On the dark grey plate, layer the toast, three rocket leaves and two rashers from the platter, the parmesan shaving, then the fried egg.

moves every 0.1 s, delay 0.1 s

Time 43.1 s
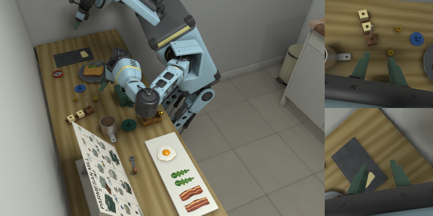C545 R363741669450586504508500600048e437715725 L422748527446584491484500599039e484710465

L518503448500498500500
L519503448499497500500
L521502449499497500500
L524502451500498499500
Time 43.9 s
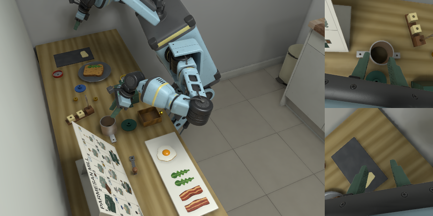C545 R362741669450586504508500600048e437715725 L442750483447584488477500597039e538712456

L541508464500498500500e559504521
L543510468500497500500e557504525
L544511470e552501529
L545512471500498499500e549498532
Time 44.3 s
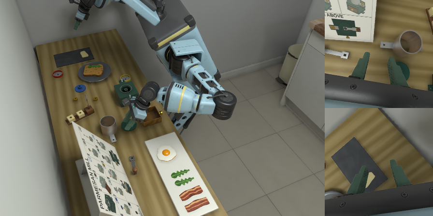C545 R363740669450586504508500600048e437715725 L460753468447584485473500596039e563713465

L546513471500498499500e543499534
L546511472500498500500e541500536
L546511472500498500500e535501535
L546512471500497500500e527502532
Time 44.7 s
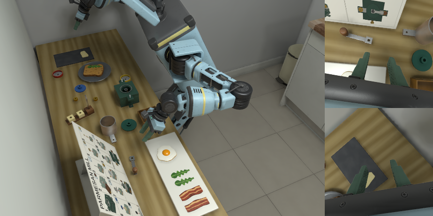C545 R363741669450586504508500600048e437715725 L483759454448584484470500595039e587713484

L546512471e523503530
L546512471499498500500e518505527
L546512471499498499500e516506524
L545511472500498499500e511507519
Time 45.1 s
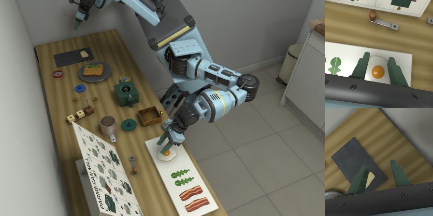C545 R363741669450586504508500600048e437715725 L501764443448584482467500594039e594714493

L545511472500498500500e509509517
L543511473500498500500e506508512
L537509476500498500500e504507508
L527507483
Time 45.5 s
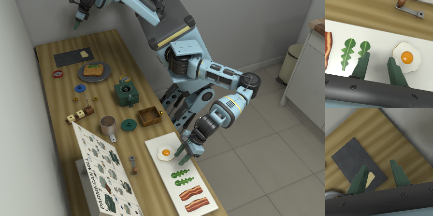C545 R363741669450586504508500600048e437715725 L522769430449584481464500593039e598719501

L516505490500499499500
L507502495
hold
hold
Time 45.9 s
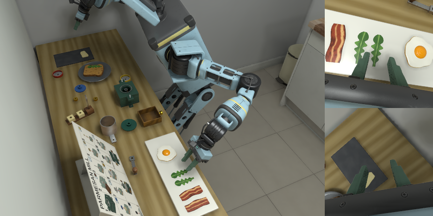C545 R363741669450586504508500600048e437715725 L526771427449584480464500593039e598719502

L494503498
L488506495500499500500
L483510492500498500500
L480513490500498500500e491503484
